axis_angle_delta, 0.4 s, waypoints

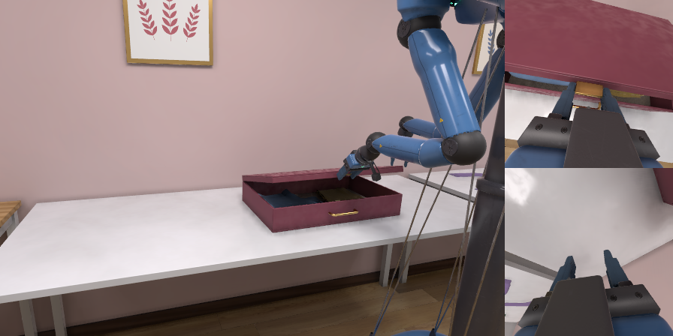R 606 -303 166, 23 -13 -96, 59 80 3, 55. L 355 213 212, 71 -1 -71, -2 -100 0, 50. Base. Camera -720 1031 566, 90 -35 -25, -36 -93 2

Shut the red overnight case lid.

right position: 0.0 -0.1 -0.1; rotation: 0.98 0.19 -0.02 0.1
left position: -1.0 -0.1 -4.0; rotation: -0.06 -0.99 0.14 2.1; gripper: 4.4
base: 0.0 0.0 0.0
